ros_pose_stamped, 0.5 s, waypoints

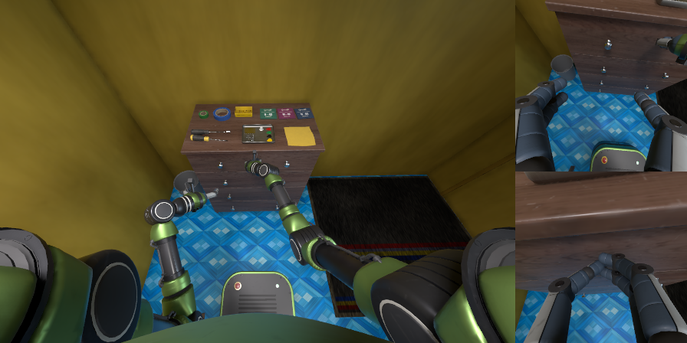R 733 24 99, 79 2 -62, 2 -100 0, 0, tips 0 -4 145, 12 5 146, -12 4 146. L 477 240 207, 72 2 -69, 3 -100 0, 97, tips 0 58 146, 12 -56 147, -12 -56 147. Base. Head 0 54. Camera 106 1 873, 58 0 -81, 0 -100 0
right_pose: {position: {x: 0.7335, y: 0.0240, z: 0.0987}, orientation: {x: -0.899, y: -0.011, z: -0.438, w: 0.006}}
right_gripper: {position: 0.0000}
right_thumb: {thumb_x: 0.0000, thumb_y: -0.0045, thumb_z: 0.1448}
right_index: {index_x: 0.0115, index_y: 0.0052, index_z: 0.1460}
right_middle: {middle_x: -0.0115, middle_y: 0.0042, middle_z: 0.1462}
left_pose: {position: {x: 0.4768, y: 0.2396, z: 0.2068}, orientation: {x: -0.920, y: -0.013, z: -0.392, w: 0.006}}
left_gripper: {position: 0.0969}
left_thumb: {thumb_x: 0.0000, thumb_y: 0.0576, thumb_z: 0.1456}
left_index: {index_x: 0.0115, index_y: -0.0562, index_z: 0.1468}
left_middle: {middle_x: -0.0115, middle_y: -0.0565, middle_z: 0.1469}
base: {forward: 0.0000, left: 0.0000, turn_left: 0.000}
head: {pan: -0.001, tilt: 0.948}

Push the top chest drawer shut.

right_pose: {position: {x: 0.7451, y: 0.0238, z: 0.0991}, orientation: {x: -0.899, y: -0.010, z: -0.438, w: 0.006}}
right_gripper: {position: 0.0001}
right_thumb: {thumb_x: 0.0000, thumb_y: -0.0024, thumb_z: 0.1438}
right_index: {index_x: 0.0115, index_y: 0.0041, index_z: 0.1456}
right_middle: {middle_x: -0.0115, middle_y: 0.0021, middle_z: 0.1452}
left_pose: {position: {x: 0.4765, y: 0.2394, z: 0.2070}, orientation: {x: -0.920, y: -0.013, z: -0.392, w: 0.006}}
left_gripper: {position: 0.0972}
left_thumb: {thumb_x: 0.0000, thumb_y: 0.0579, thumb_z: 0.1455}
left_index: {index_x: 0.0115, index_y: -0.0561, index_z: 0.1467}
left_middle: {middle_x: -0.0115, middle_y: -0.0569, middle_z: 0.1469}
base: {forward: 0.0000, left: -0.0001, turn_left: 0.000}
